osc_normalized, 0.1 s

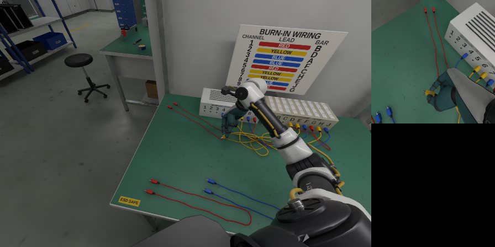R 398 -387 919, -51 43 -74, 78 -14 -61, 1, tips 16 35 123, 16 59 125, 7 45 63, -11 43 56, -22 41 51. Base. Head -25 44. Camera 91 -38 1435, 62 -30 -73, -42 -91 2

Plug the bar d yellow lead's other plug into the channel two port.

[0.003, 0.002, 0.000, 0.000, 0.000, 0.000, 1.00, 0.000, 0.000, 0.000, 0.000, 0.000, 0.000, 0.000, 0.000, 0.000, 0.000, 0.000, 0.000, 0.000, 0.000, 0.000, 0.074, 0.071, 0.026, 0.000, 0.000]
